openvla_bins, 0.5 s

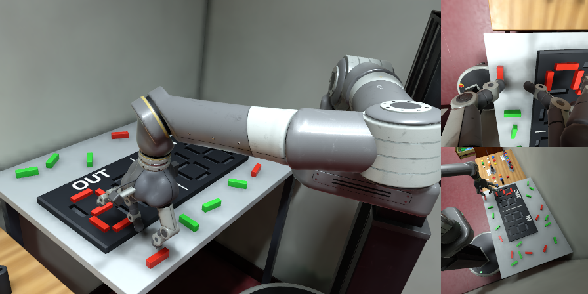R -156 178 832, -16 84 51, -75 -45 50, 37, tips 0 -31 176, 30 125 157, 0 29 178, -30 124 157. Camera 1439, 11 -87 -48

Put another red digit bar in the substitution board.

143 144 122 127 129 129 62 128 128 128 128 128 128 128 128 128 128 128 128
